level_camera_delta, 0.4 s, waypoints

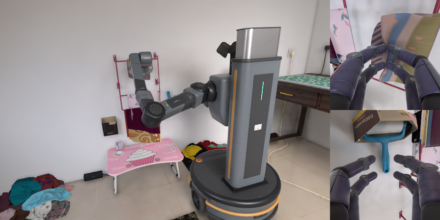R 90 427 1581, -75 20 63, -65 -4 -76, 39, tips 22 -29 176, 22 29 176, -22 30 176, -22 -29 176. L -192 162 1447, -26 39 88, -11 -92 38, 0, tips 22 13 176, 22 -5 175, -22 -6 176, -22 11 176. Camera 1102, -2 32 95, 100 5 0

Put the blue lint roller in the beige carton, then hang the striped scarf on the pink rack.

R500500500500500500501t500500500i500500500m500500500r500500500 L500500500500500500561t500529499i500462500m500464500r500531499
